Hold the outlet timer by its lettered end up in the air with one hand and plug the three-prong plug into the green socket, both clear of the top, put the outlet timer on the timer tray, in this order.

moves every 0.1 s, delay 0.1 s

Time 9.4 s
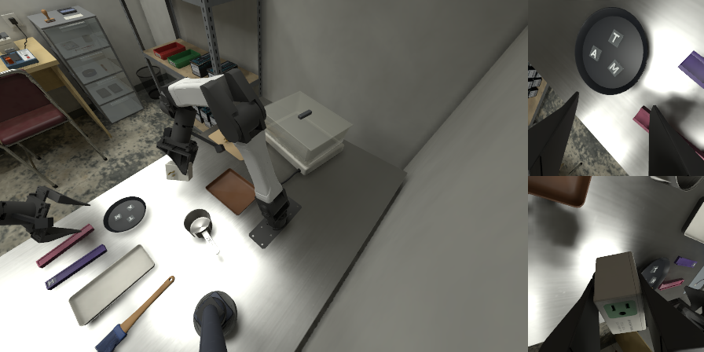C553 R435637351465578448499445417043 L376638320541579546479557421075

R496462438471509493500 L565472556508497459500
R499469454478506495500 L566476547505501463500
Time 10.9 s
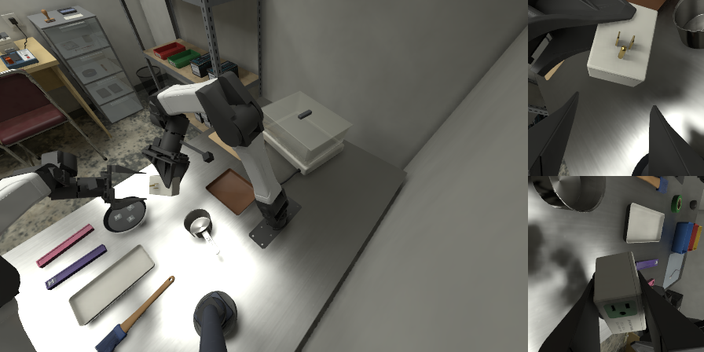C553 R433630334466565432487425435043 L413630338573552543499565424075

L536501506500507497500
L528502504500506497500
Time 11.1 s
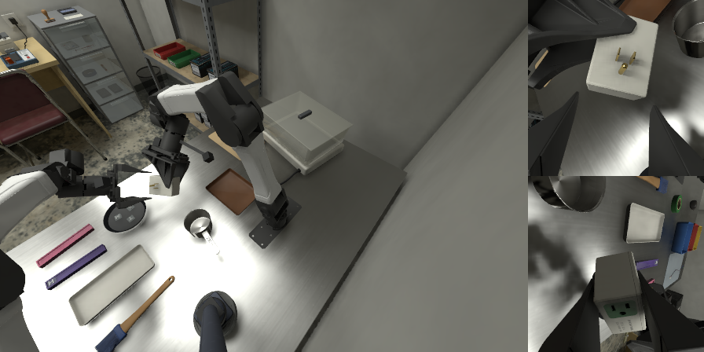C553 R433630334466565432487425435043 L420630339576552540497564423075

L519501503
hold
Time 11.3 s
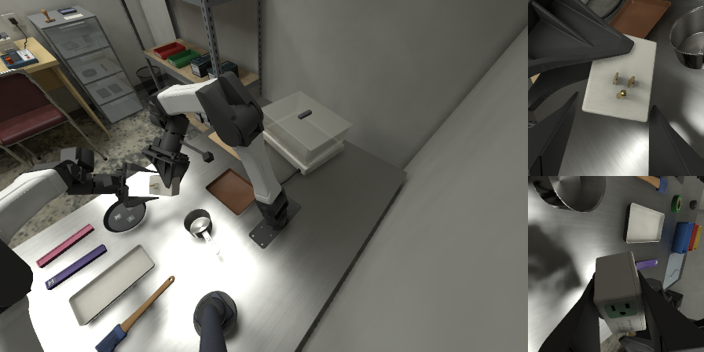C553 R433630334466565432487425435043 L423630338577552538495564423075

L506502504500501497460
L503502504500500497460
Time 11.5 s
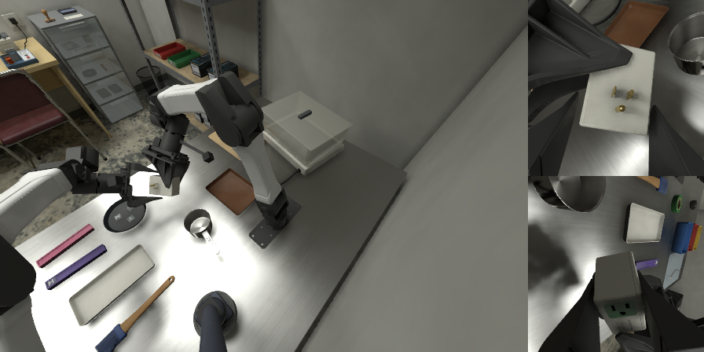C553 R433630334466565432487425435043 L425630338577552537494564423075

L503502504500500497460
L503503503499500498490
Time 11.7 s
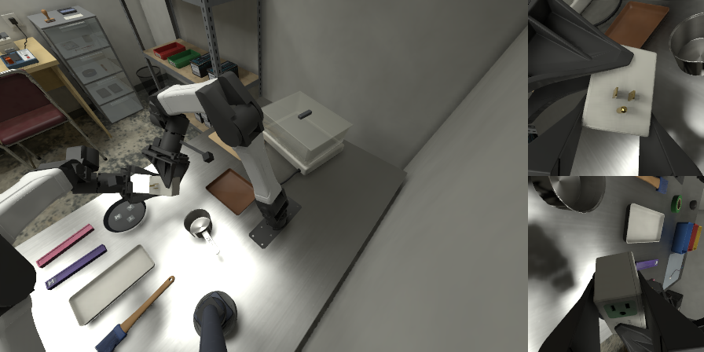C553 R433630334466565432487425435043 L425630338577551537494564424054

L503503503499500498490
L502503503499500498490
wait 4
R502487491496501501532 L502496502501501498500
R502488492 L502491501502501498500
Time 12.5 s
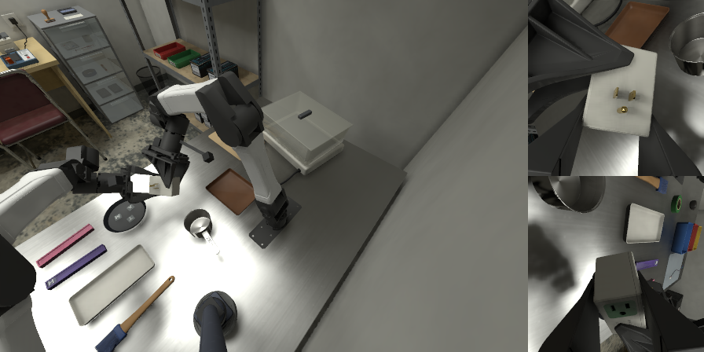C553 R433630334466565432487425435043 L425630338577551537494564424054

R501494495498500501500 L502490501
R502500500500500500500
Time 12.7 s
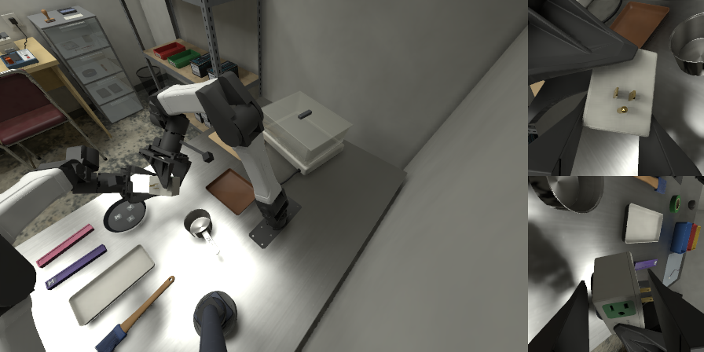C553 R433630334466565432487425435074 L425630338577551537494564424054

R513499501502499499500
R528496501502498498500
R545493503503500494500
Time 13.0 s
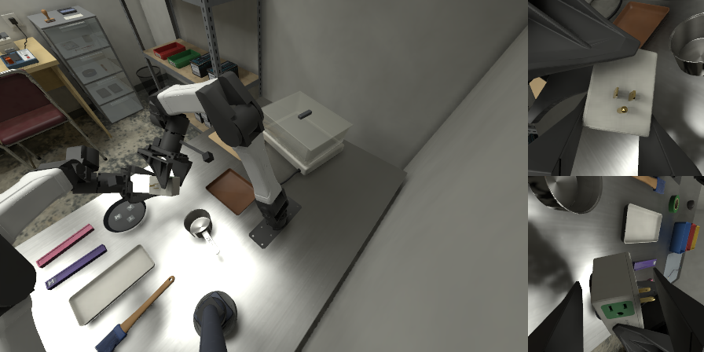C553 R433630334466564431487425436075 L425629338577551537494564424054

R558489510503505490500
R547492531503517481500
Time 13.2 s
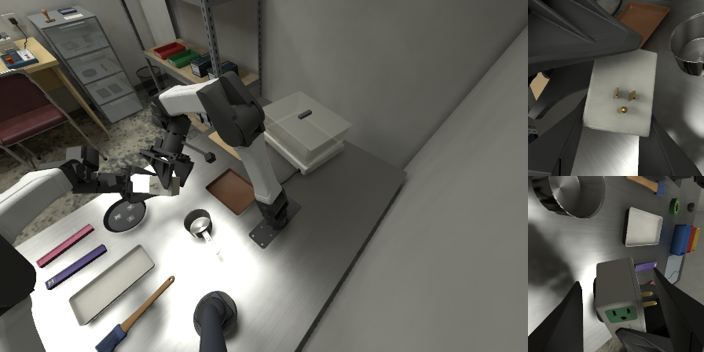C553 R436630334467565431486425436075 L425629338577551537494564424054

R529498551503529472500
R511508565502537466500
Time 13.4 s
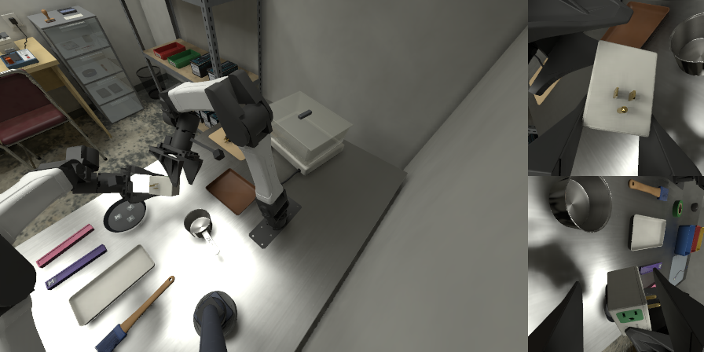C553 R445628338466568435477427436075 L425629338577551537494564424054

R499514573502541464500
R495518577502544465500
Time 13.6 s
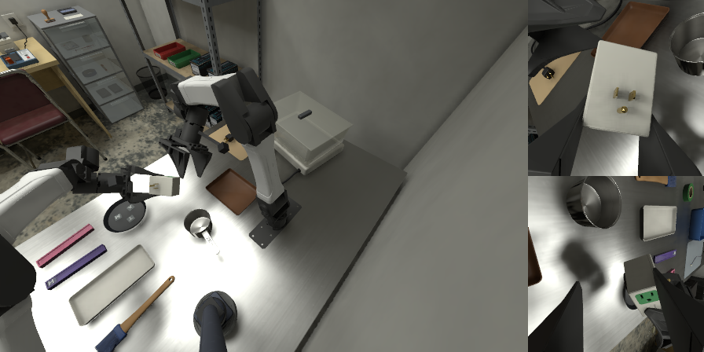C553 R446628344465572439463430439075 L425629338577551537494564424054

R500521577501545465500
R504521578501546467500
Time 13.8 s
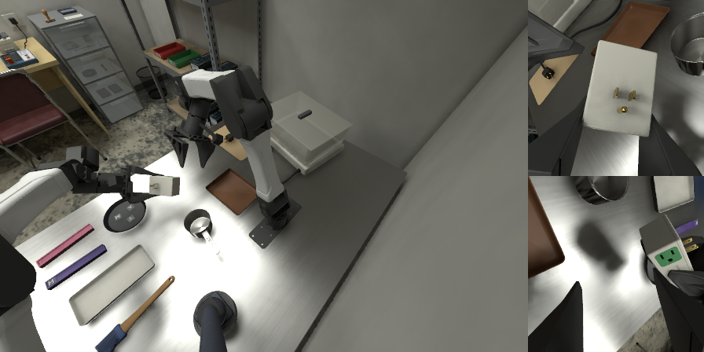C553 R445630355465577446443437447075 L425629338577551537494564424054

R508522580502547469500
R512524579501547470500
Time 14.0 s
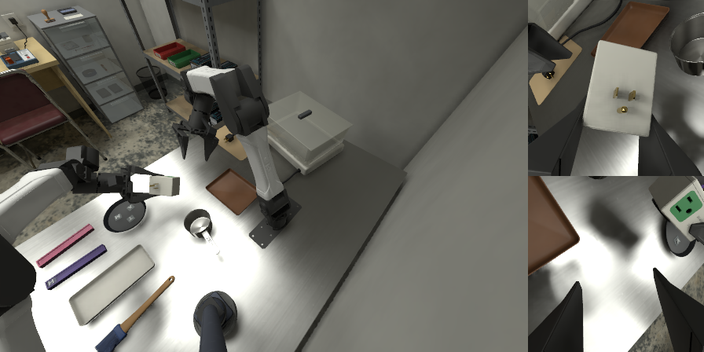C553 R445632366466582454426446460075 L425629338577551537494565424054

R515525577501547471500
R520526576501547472500
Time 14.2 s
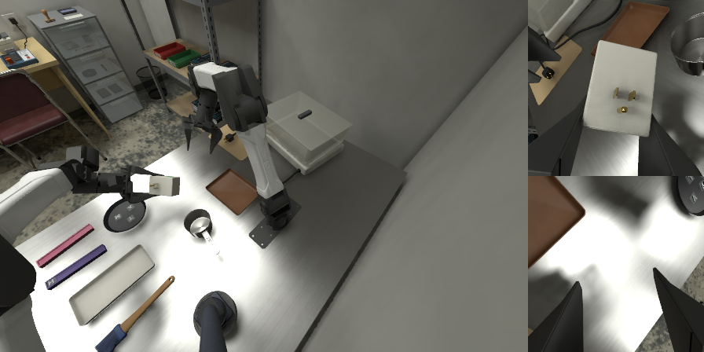C553 R446635377467586462413456476075 L425629338577551537494565424054

R525527575501548474481
R530529574501548475500
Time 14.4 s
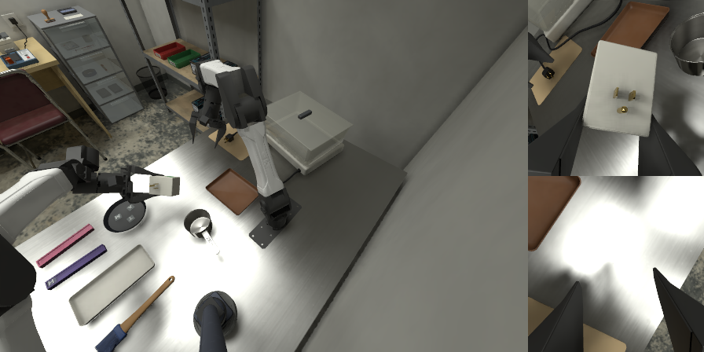C553 R448638390470591471405469499074 L425629338577551537494565424054

R533530572501547477500
R535530568501545479500
